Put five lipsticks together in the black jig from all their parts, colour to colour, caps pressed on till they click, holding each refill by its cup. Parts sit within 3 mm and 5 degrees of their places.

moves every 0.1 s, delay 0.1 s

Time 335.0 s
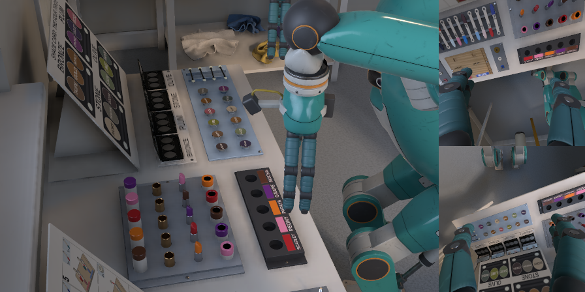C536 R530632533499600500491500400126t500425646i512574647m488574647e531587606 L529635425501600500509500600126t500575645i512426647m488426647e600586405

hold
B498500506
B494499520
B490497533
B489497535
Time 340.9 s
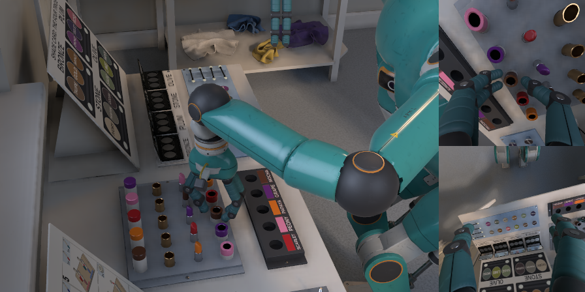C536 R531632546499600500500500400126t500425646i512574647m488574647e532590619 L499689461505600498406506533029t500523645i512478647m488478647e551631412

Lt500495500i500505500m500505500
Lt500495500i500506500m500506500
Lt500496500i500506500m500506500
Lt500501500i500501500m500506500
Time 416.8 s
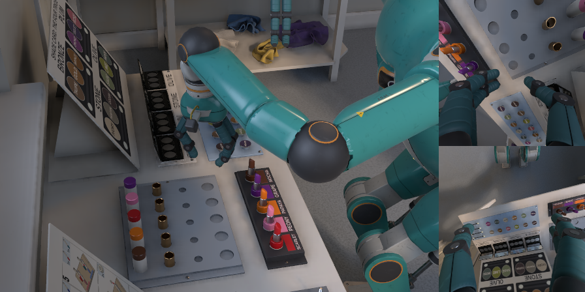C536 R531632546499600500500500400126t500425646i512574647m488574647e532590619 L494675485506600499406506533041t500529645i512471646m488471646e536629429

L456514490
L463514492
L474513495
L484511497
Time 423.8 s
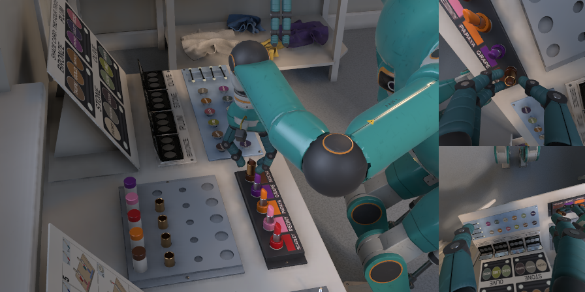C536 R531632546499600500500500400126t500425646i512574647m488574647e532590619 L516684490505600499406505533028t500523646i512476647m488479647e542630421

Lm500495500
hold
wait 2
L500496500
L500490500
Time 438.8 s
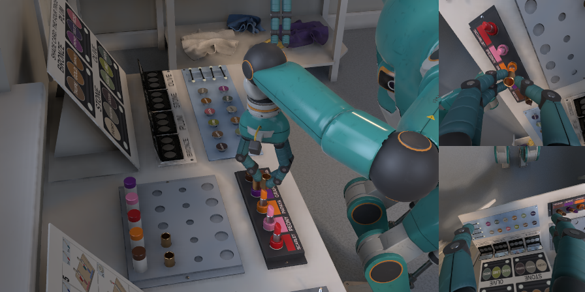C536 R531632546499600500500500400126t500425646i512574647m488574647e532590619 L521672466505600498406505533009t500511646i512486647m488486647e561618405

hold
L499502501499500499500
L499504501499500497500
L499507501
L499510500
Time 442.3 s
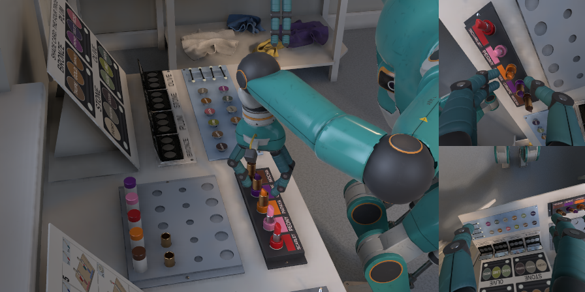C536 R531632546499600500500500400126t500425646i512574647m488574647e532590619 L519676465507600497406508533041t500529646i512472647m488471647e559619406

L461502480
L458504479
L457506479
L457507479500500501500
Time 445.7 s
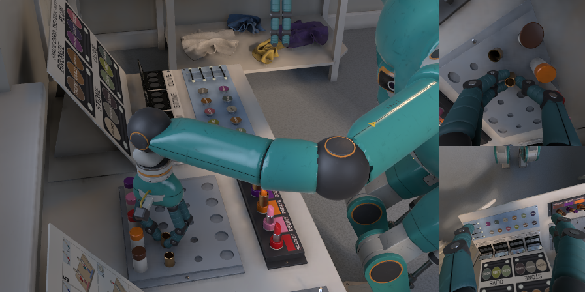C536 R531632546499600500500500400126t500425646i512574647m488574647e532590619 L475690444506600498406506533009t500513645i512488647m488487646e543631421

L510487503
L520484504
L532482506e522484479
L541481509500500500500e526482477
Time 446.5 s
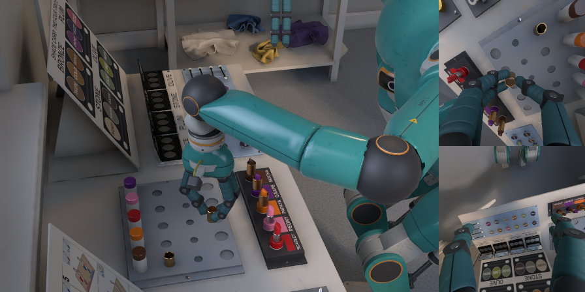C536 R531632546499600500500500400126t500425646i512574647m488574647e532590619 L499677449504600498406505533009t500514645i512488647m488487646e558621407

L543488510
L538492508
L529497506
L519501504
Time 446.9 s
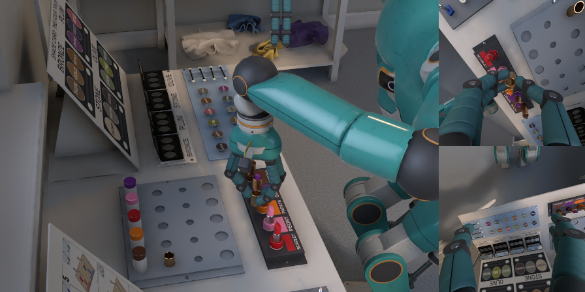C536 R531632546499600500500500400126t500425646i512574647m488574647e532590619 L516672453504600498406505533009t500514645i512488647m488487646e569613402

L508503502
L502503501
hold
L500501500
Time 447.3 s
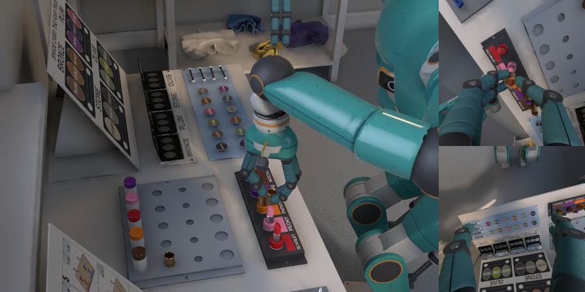C536 R531632546499600500500500400126t500425646i512574647m488574647e532590619 L523672454505600498406505533009t500514645i512488647m488487646e572612401

hold
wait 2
L500501499
hold
L500502499
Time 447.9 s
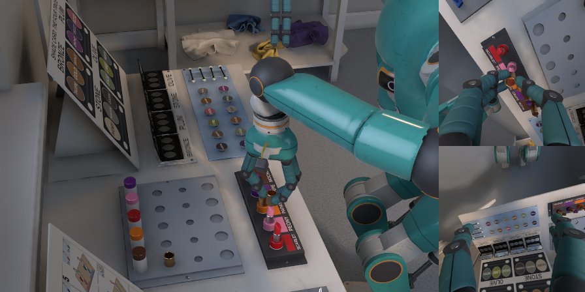C536 R531632546499600500500500400126t500425646i512574647m488574647e532590619 L523673454505600498406505533009t500514645i512488647m488487646e572612401

L500502499
L500505500
L500509500
L500512500
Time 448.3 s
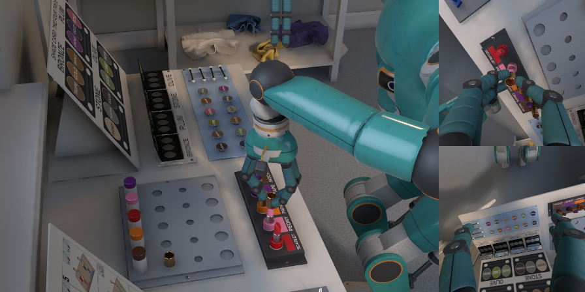C536 R531632546499600500500500400126t500425646i512574647m488574647e532590619 L523674454505600498406506533009t500514645i512488647m488487646e572612401

L500512500
L500511500
L500510500
L500510500
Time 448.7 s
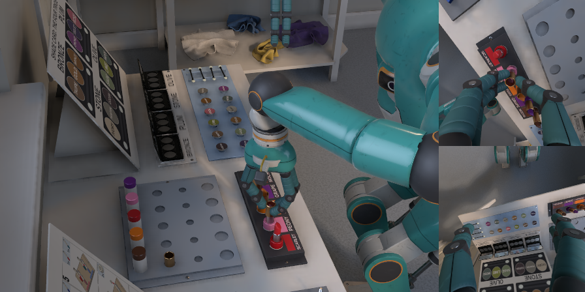C536 R531632546499600500500500400126t500425646i512574647m488574647e532590619 L523679454505600498406506533009t500514645i512488647m488487646e572614401

L500509500
L500507500
L500505501
hold
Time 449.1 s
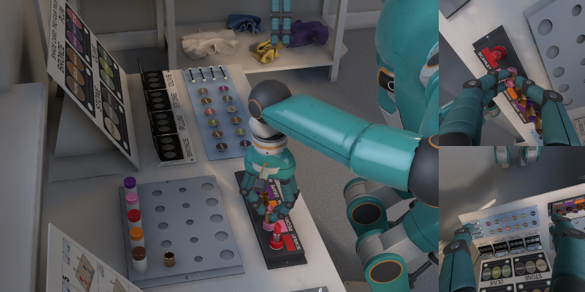C536 R531632546499600500500500400126t500425646i512574647m488574647e532590619 L523683454505600498406506533009t500514645i512488647m488487646e571615400

L500501500
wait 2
Lt500497499i500503499m500502500
Lt500499500i500500501m500500501
Lt500502500i500498500m500499500
Lt500503500i500497500m500497500
Lt500504499i500496499m500496499
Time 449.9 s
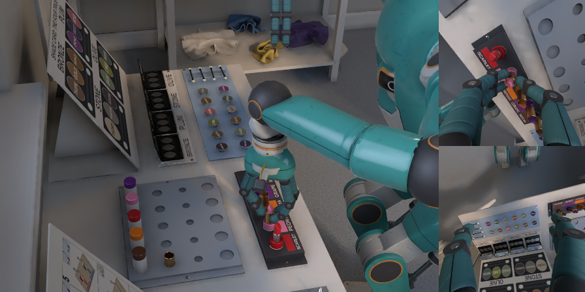C536 R531632546499600500500500400126t500425646i512574647m488574647e532590619 L523683454505600498406505533012t500515646i512487647m488486647e571616401

Lt500508500i500491500m500492500
Lt500513500i500486500m500487500
Lm500490500
hold
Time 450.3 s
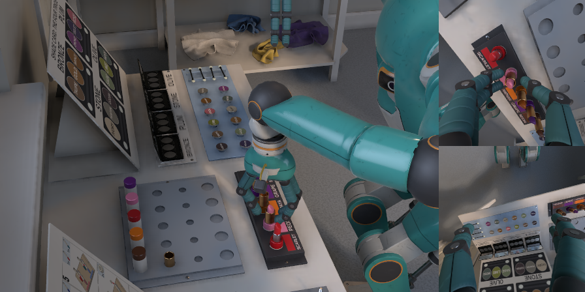C536 R531632546499600500500500400126t500425646i512574647m488574647e532590619 L523684454505600498406506533033t500526645i512476647m488475647e571616400

hold
hold
hold
L500497500
L500492500
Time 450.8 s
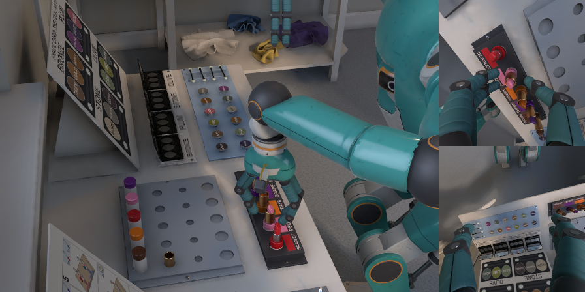C536 R531632546499600500500500400126t500425646i512574647m488574647e532590619 L523684454505600498406505533041t500530645i512472647m488472646e571616400

L500486500
L500481500
L492482496
L479489490
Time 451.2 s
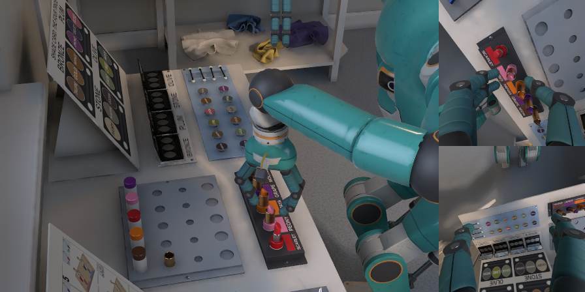C536 R531632546499600500500500400126t500425646i512574647m488574647e532590619 L523678454505600498406505533041t500530645i512472647m488472646e572614401

L468497485e487503505
L461502481e482508507
L457504479e479513509
L457506479
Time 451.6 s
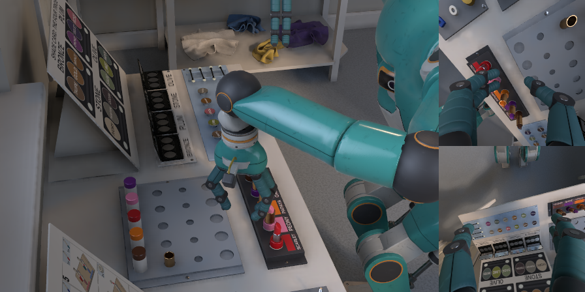C536 R531632546499600500500500400126t500425646i512574647m488574647e532590619 L510675448505600499406506533041t500530645i512472647m488472646e566616403

L456507479
L457509479
L460510481
L465511483
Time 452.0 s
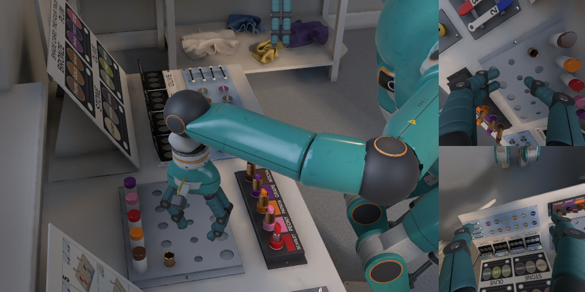C536 R531632546499600500500500400126t500425646i512574647m488574647e532590619 L489679438506600499406506533041t500530645i512472647m488472646e556622409

L473511486
L482510491
L490509495
L496506498
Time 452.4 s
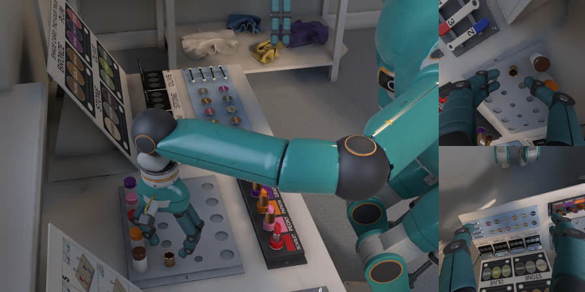C536 R531632546499600500500500400126t500425646i512574647m488574647e532590619 L479683433506600499406506533041t500530645i512472647m488472646e548626415

L499503500
hold
hold
hold
hold
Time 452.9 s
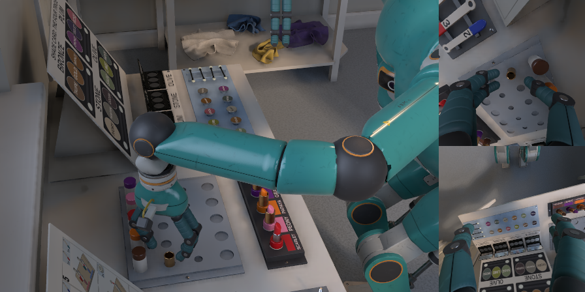C536 R531632546499600500500500400126t500425646i512574647m488574647e532590619 L478685433505600498406506533041t500530645i512472647m488472646e547627416

hold
L500507500t500495500i500505500m500505500
L500513500
L500513500t500495500i500505500
L500509500t500495500i500505500m500505500
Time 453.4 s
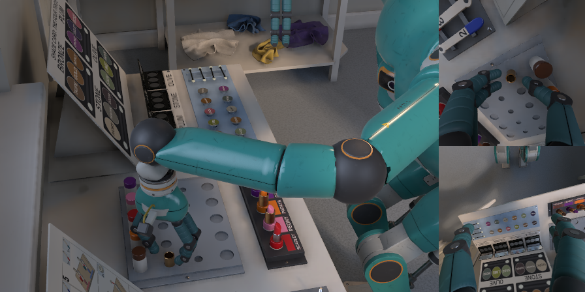C536 R531632546499600500500500400126t500425646i512574647m488574647e532590619 L478688433505600498406506533033t500525645i512476647m488476646e547628416

L500505500t500496500i500505500
L500502500t500496500i500505500m500504500
L500501500t500496500i500505500m500504500
Lt500496500i500505500m500504500
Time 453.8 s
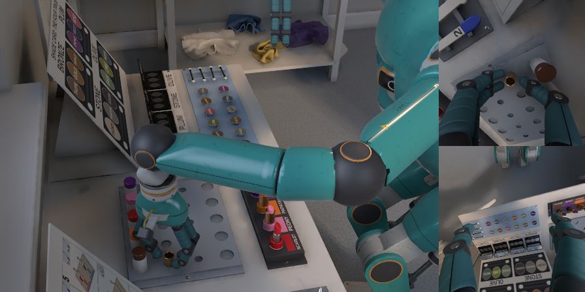C536 R531632546499600500500500400126t500425646i512574647m488574647e532590619 L478690433505600498406506533023t500520645i512481647m488480646e547629416

Lt500496500i500505500m500504500
Lt500496500i500505500m500505500
Lt500496500i500506500
Lt500496500i500506500m500505500
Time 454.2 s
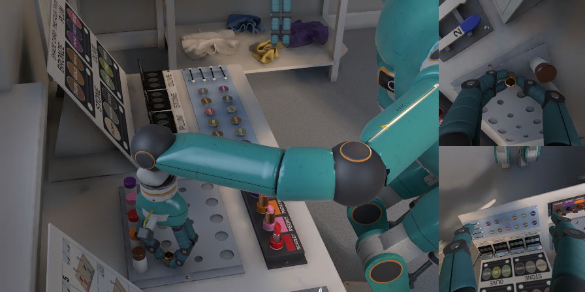C536 R531632546499600500500500400126t500425646i512574647m488574647e532590619 L478690433505600498406506533014t500516645i512486647m488485646e547629416

Lt500501500i500501499m500505500
Lt500499500i500503499m500501500
Lt500495498i500505498m500502499
L500497500t500493498
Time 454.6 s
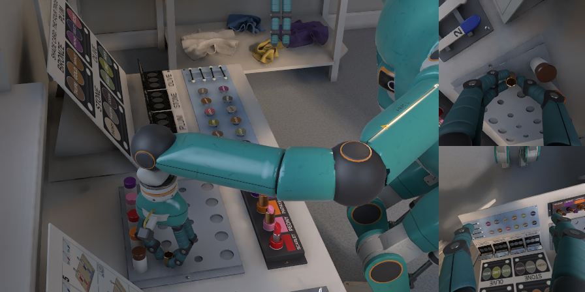C536 R531632546499600500500500400126t500425646i512574647m488574647e532590619 L478690433505600498406506533011t500516646i512488647m488488647e547629416

L501492500
L510487502m500503499
L520484504
L532482507
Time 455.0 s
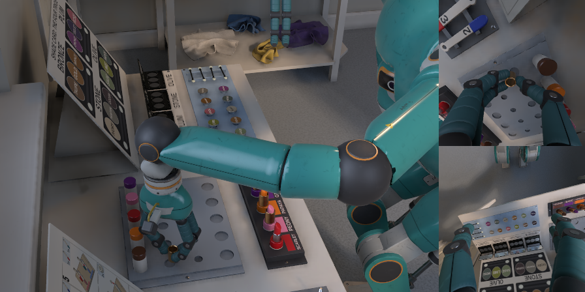C536 R531632546499600500500500400126t500425646i512574647m488574647e532590619 L481686433505600498406505533009t500514646i512489647m488487647e549628414

L541481509
L545481510
L547482510t500494498i500505498m500504498
L547483511i500506498m500505498
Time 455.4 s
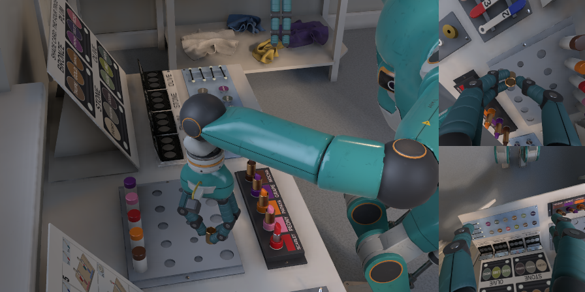C536 R531632546499600500500500400126t500425646i512574647m488574647e532590619 L499678437505600498406505533009t500514646i512489647m488487647e561621405

L547484511t500493497
L544488510
L538491508
L528497506
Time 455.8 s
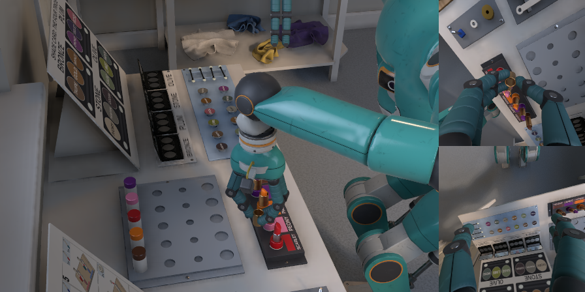C536 R531632546499600500500500400126t500425646i512574647m488574647e532590619 L517672441505600498406505533009t500514645i512489647m488487646e576610399

L518502504
L509503502t500495498m500504499
L503503500t500496499i500505499m500503499
L500502500
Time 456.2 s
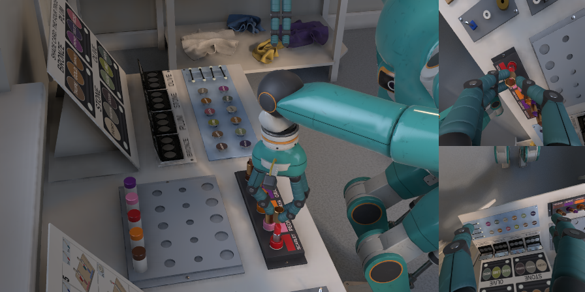C536 R531632546499600500500500400126t500425646i512574647m488574647e532590619 L526672442505600498406505533009t500514645i512489647m488487647e582605398

Li500505498
Lt500495498
hold
hold
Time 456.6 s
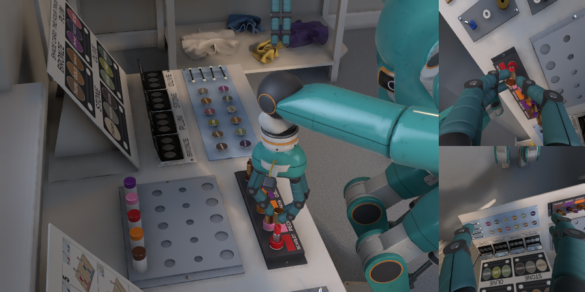C536 R531632546499600500500500400126t500425646i512574647m488574647e532590619 L526672442505600498406506533009t500514646i512489647m488487647e582606398

L500502499
L500504499
L501507499
L501509500
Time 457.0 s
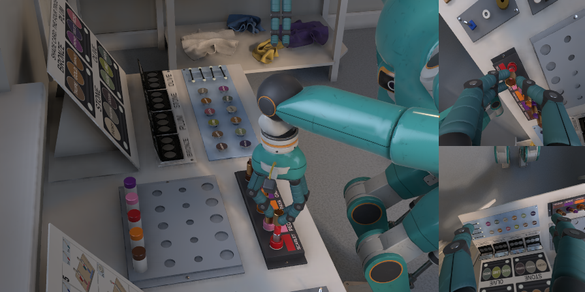C536 R531632546499600500500500400126t500425646i512574647m488574647e532590619 L526673442505600499406505533009t500514646i512489647m488487647e582606398

L500511500
L500512500
L500511500
L500509500
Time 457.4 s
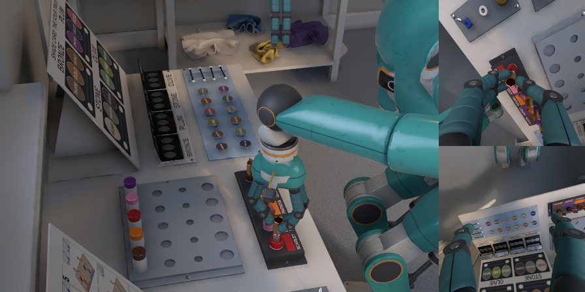C536 R531632546499600500500500400126t500425646i512574647m488574647e532590619 L526678442505600499406506533009t500514646i512489647m488487647e582607398

L499509500
L500510500
L500508500
L500505500
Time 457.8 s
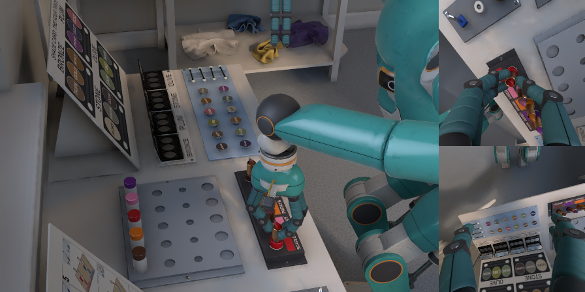C536 R531632546499600500500500400126t500425646i512574647m488574647e532590619 L526682442505600499406506533009t500514646i512489647m488487647e581608398

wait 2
Lt500496499i500503499m500502499
L500501500t500499500i500501500m500501500
Lt500501500i500499500m500499500
Lt500502500i500498500m500498500
Lt500503500i500497500m500496500
Lt500504500i500496500m500495500
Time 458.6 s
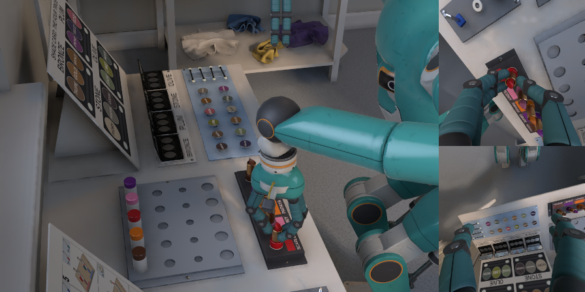C536 R531632546499600500500500400126t500425646i512574647m488574647e532590619 L526683442505600498406505533012t500516646i512487647m488486647e581609398

Lt500511500i500487500m500489500
Lt500515499i500482499m500485500
Lm500487500
Lt500507500
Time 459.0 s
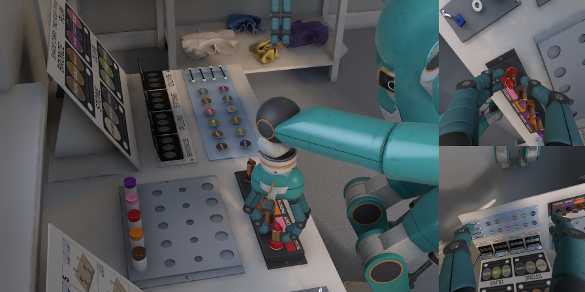C536 R531632546499600500500500400126t500425646i512574647m488574647e532590619 L526684442505600498406506533033t500526646i512476647m488476647e581609398

Li500497500
hold
L500499500
L500495500
